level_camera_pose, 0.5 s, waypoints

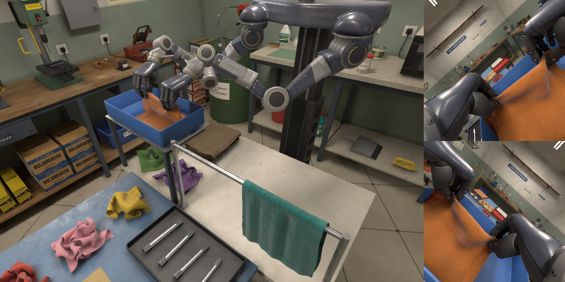R -295 443 964, -15 94 -31, -43 -34 -84, 1, tips 18 40 123, 24 56 126, 4 55 126, -12 51 120, -28 51 109. L -188 443 850, -28 94 -20, 77 34 53, 0, tips 14 -41 123, 18 -55 126, 3 -52 126, -12 -46 120, -27 -49 109. Base. Camera 845, -3 58 81, 100 5 0
R426611491485594469457466416001t500500500i500500500m500500500r500500500l500500500 L453611462472594480577534553000t500500500i500500500m500500500r500500500l500500500 B500500500

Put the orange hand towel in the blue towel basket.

R420620485486595472457469415000t501525489i497484493m500490496r500501500 L447620455474595482578531554000t505475488i502519492m502509496
